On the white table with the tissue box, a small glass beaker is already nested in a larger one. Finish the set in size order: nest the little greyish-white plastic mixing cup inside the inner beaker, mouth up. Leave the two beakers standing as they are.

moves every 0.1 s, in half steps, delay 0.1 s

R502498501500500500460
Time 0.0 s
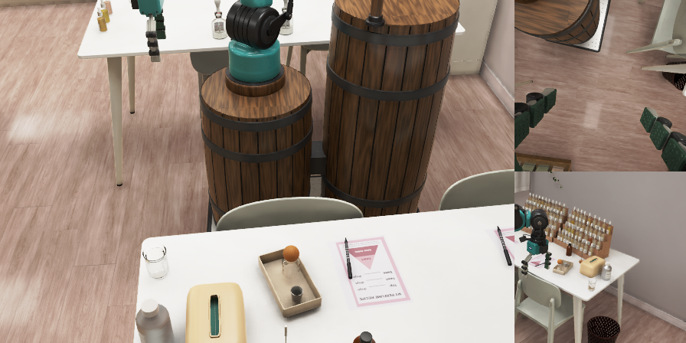C539 R431663570500600500502500400116

R505500494500500500460
R513502482500502500460
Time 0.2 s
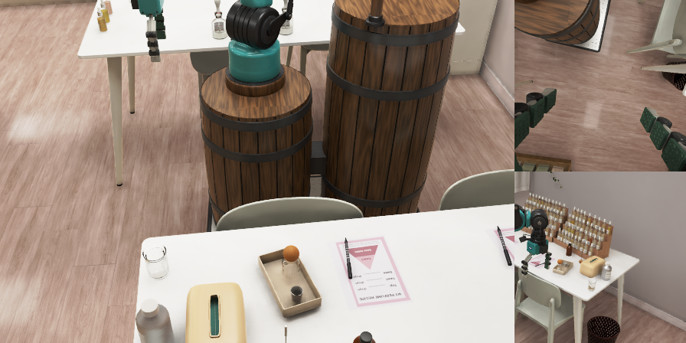C539 R431663570500600500502500400116

R525506459500502500460
R538512436500504500460
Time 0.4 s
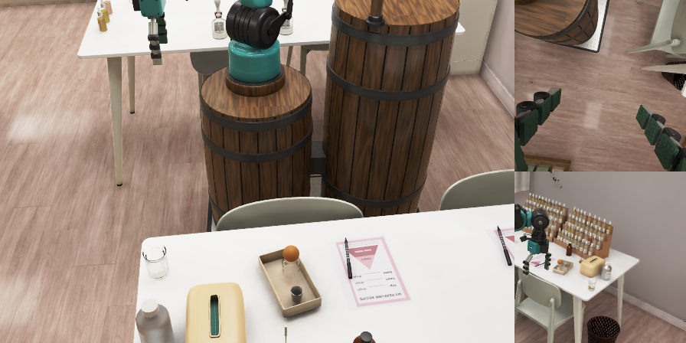C539 R433663567500600500501500400101

R549516419500506500460
R554518413498506499460
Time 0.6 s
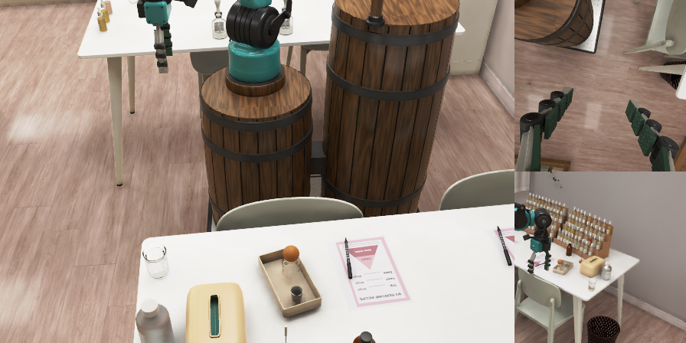C539 R438665559500600501500501400073

R557518412498508499469
R556518409498508499500
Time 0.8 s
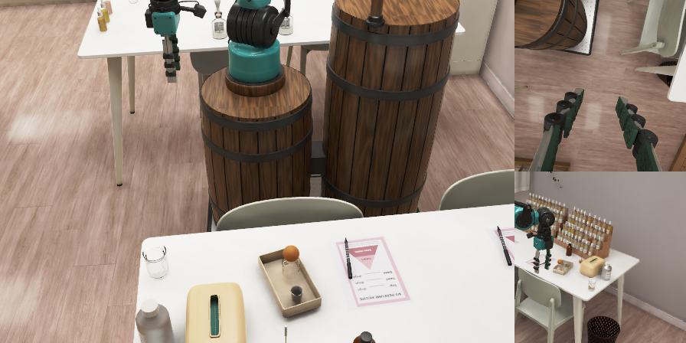C539 R444668549499600501497501400043

R556520409498508499500
R556518409499510497500
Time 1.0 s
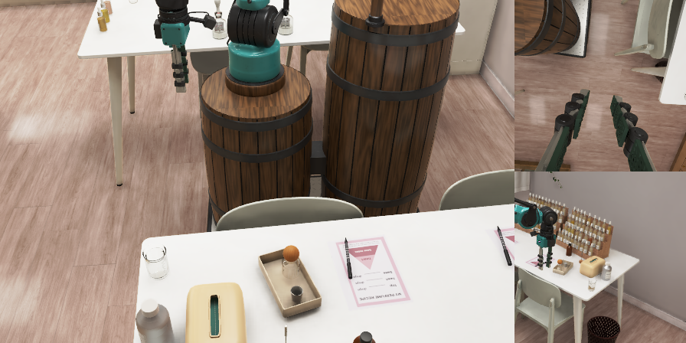C539 R450670539499600501494501400034

R555518411499512497500
R555518411498510499500
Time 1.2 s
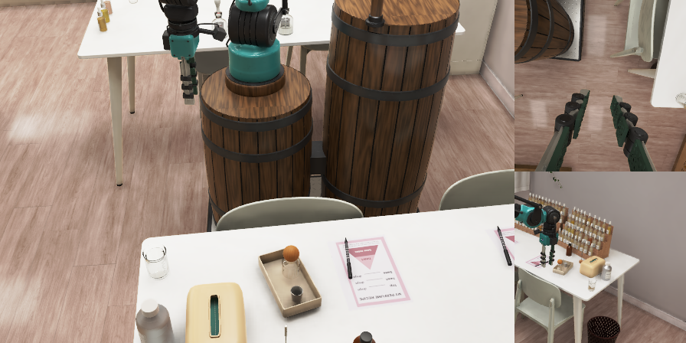C539 R456672529500600501490501401034

R556518409498510499500
R556518409498512499500
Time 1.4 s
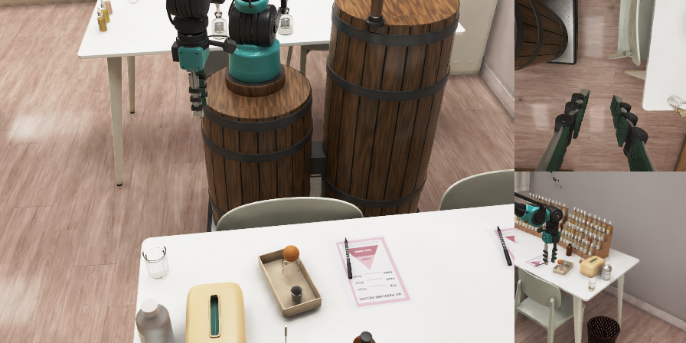C539 R462674519499600501486501401034

R555518411498512499500
R555518411496510498500
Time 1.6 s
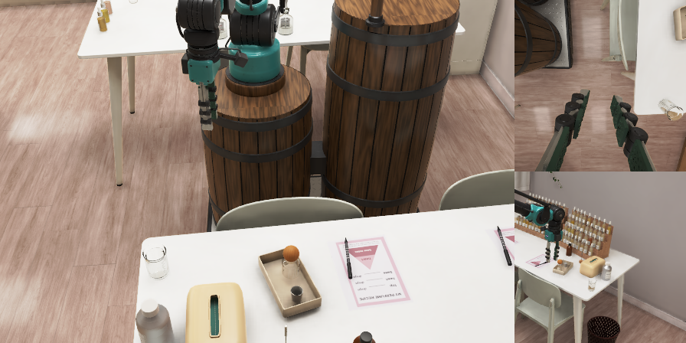C539 R468677509499600501481501402034

R555518411496510498500
R555516411498510499500
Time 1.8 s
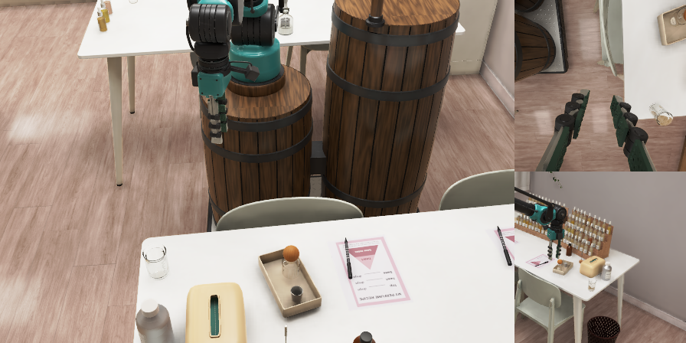C539 R474679499500600500478500403034

R555516411498510499500
R555518411498510499500
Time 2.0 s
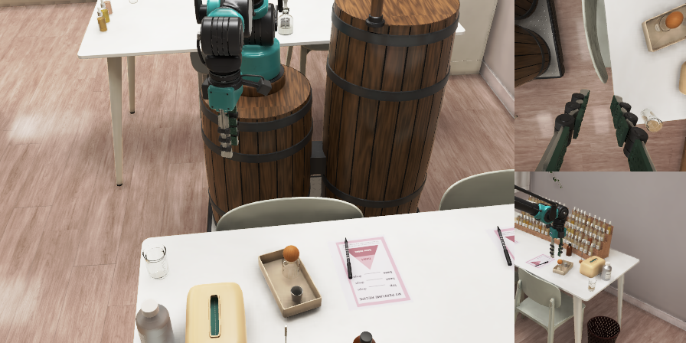C539 R480681489499600501474500403034

R554518413498508499500
R555518411498508499500
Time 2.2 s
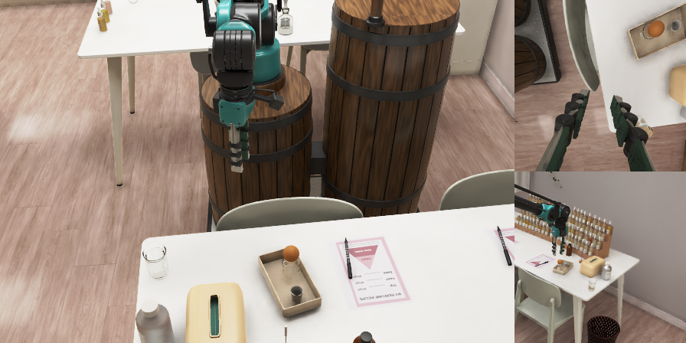C539 R486684478499600501470500405034

R553516415498508499500
R551516420498506499500
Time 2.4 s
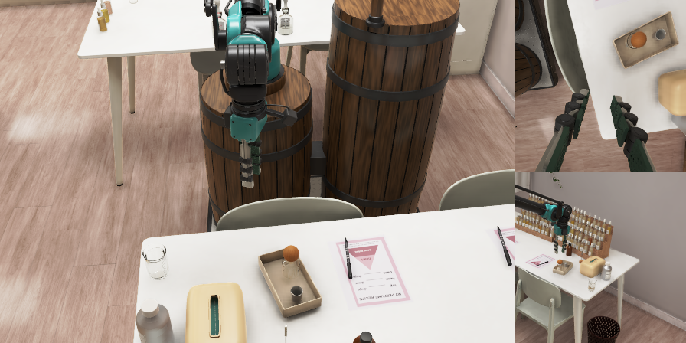C539 R492686468499600501467500405034

R538512436498504499500
R528506458
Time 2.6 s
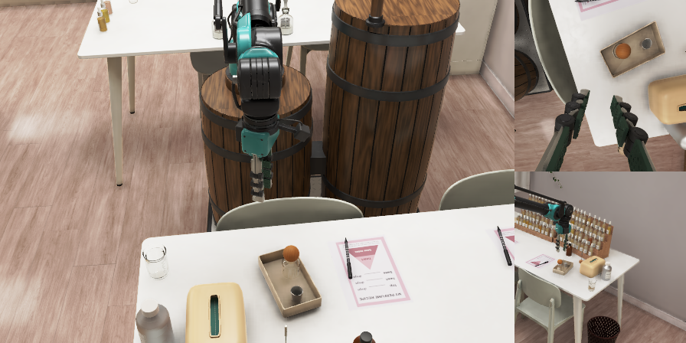C539 R498688460500600501465500406034

R514500480
R505498494
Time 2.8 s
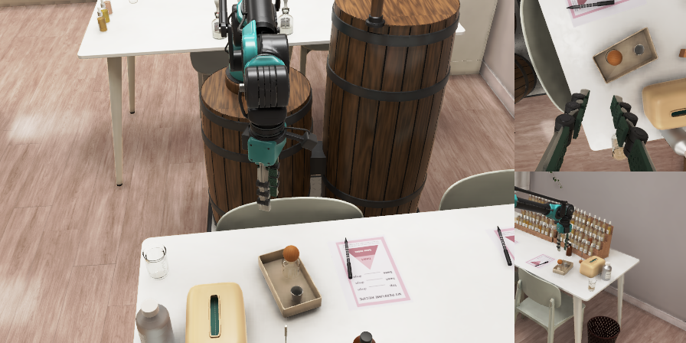C539 R500689456500600500465500406034

R500498500
hold
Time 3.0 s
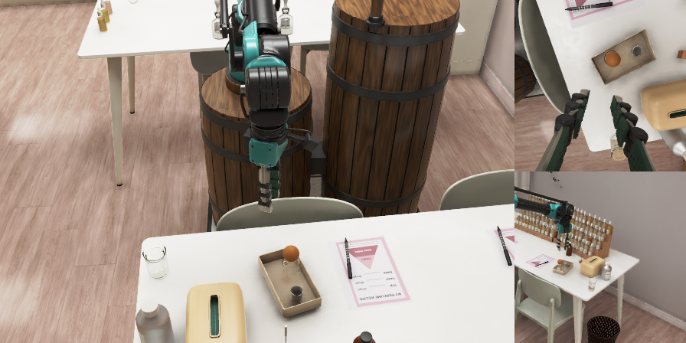C539 R500689455500600500465500406034

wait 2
R501496503
R500494504
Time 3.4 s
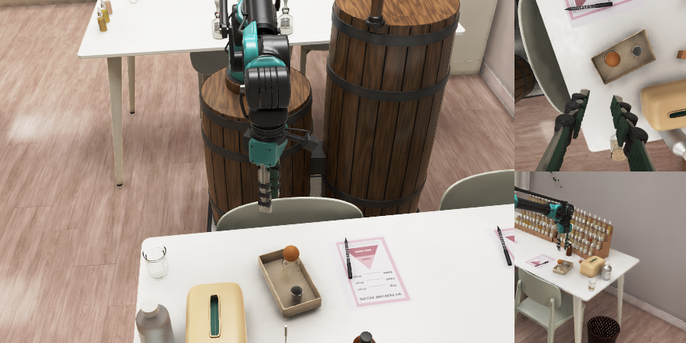C539 R500689455500600500465500406034

hold
hold
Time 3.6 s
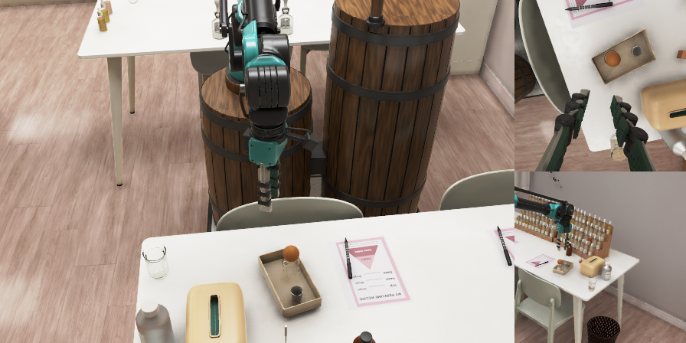C539 R500688456500600500465500406034

R502498501
R505500494500502500500
R511506483500504500500
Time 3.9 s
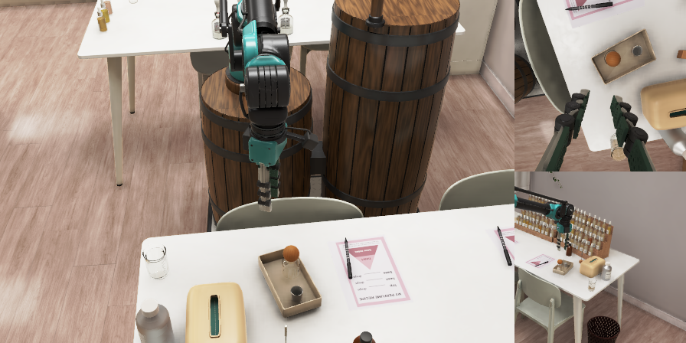C539 R500688456500600500465500406034

R520514465500510500500
R528520447500516500500
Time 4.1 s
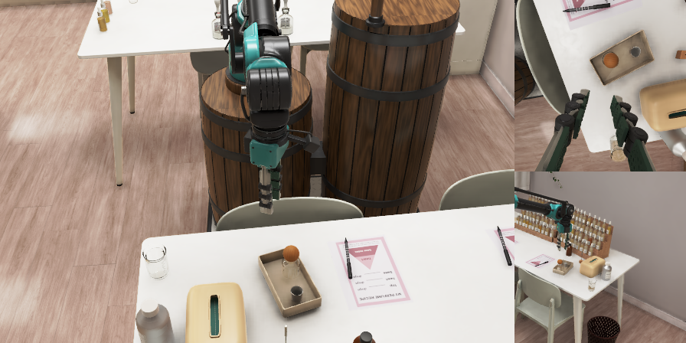C539 R501689454500600500464500407034

R535526435500522500500
R536532431500524500500
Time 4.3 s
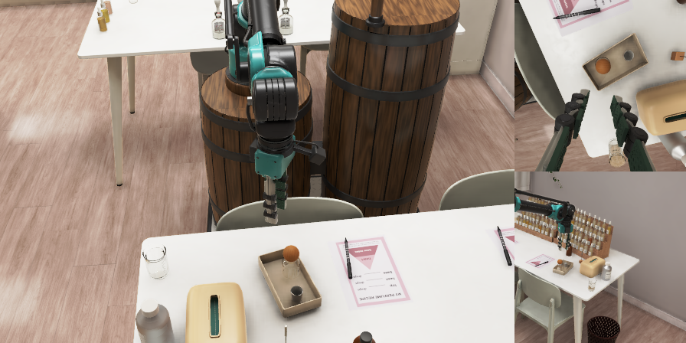C539 R504692448500600500458500409034

R536542433498522499500
R532550440498516499500
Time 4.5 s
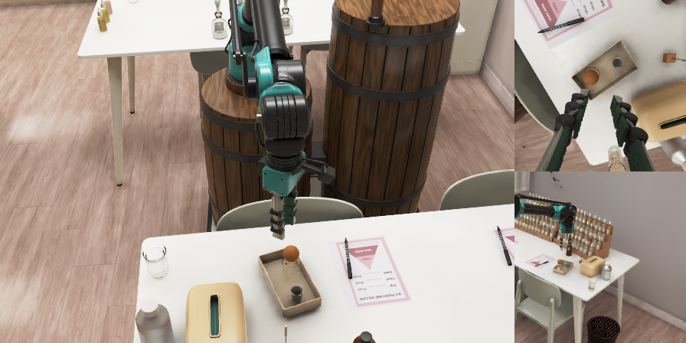C539 R508696440500600501450501414034

R523558458498508499500
R513560478
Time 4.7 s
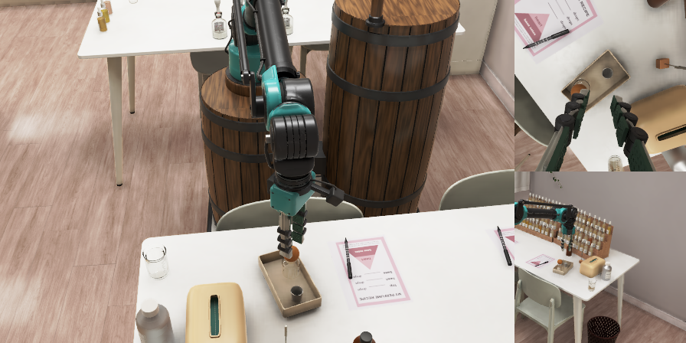C539 R511702433500600501444501417034

R506546492
R503526499
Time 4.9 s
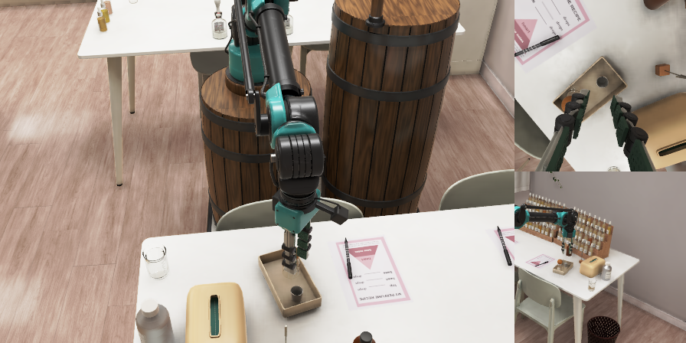C539 R513709430500600500443501418034

R501510503
hold
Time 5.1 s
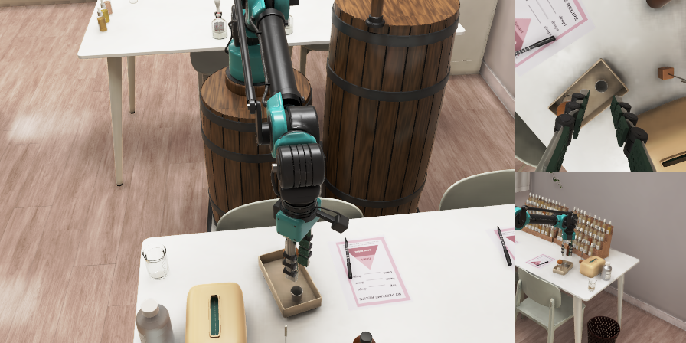C539 R513712429500600500443500418034

hold
hold
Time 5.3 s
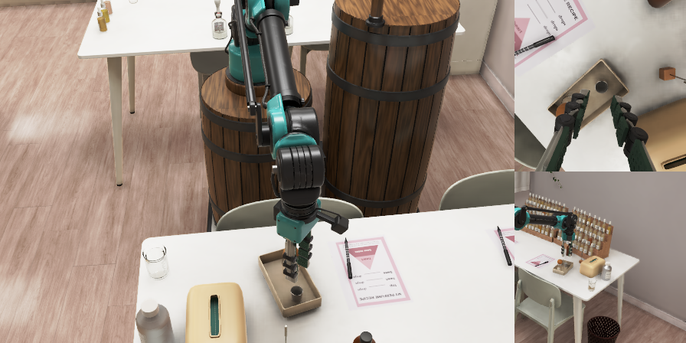C539 R513713430500600500443500418034

R498502499
R497510496499502502500
R499522497
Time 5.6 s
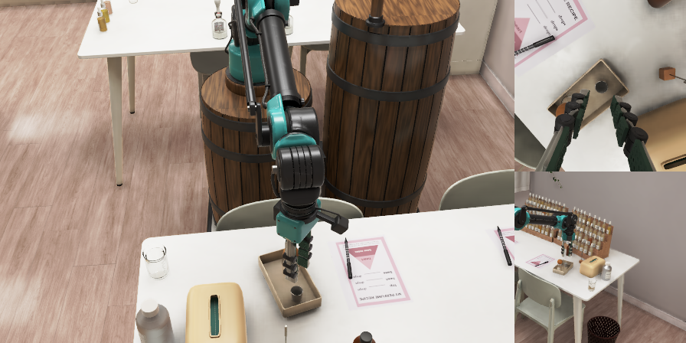C539 R513713429500600500443500418034

R500532500
R499540502
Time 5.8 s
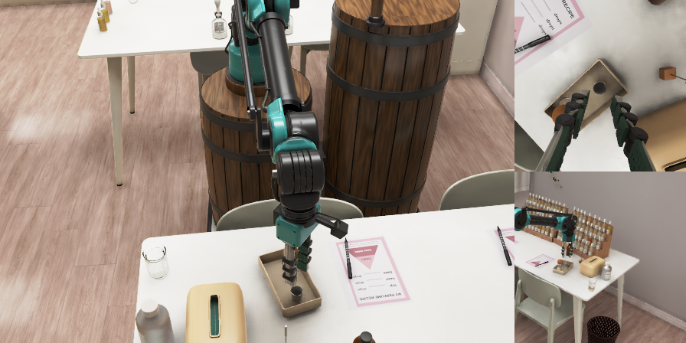C539 R513716429500600500443500418034

R499542502
R502534501
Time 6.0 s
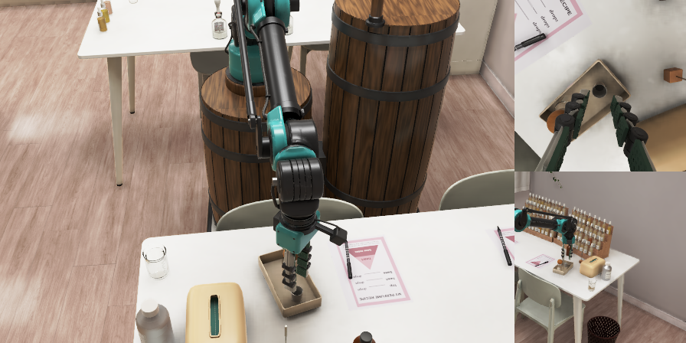C539 R513721429500600500443500418034

R502526501
R501518503
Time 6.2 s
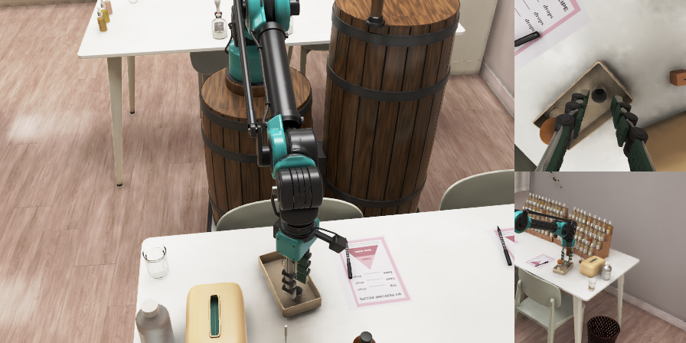C539 R513725429500600500443500418034

R499512502
hold
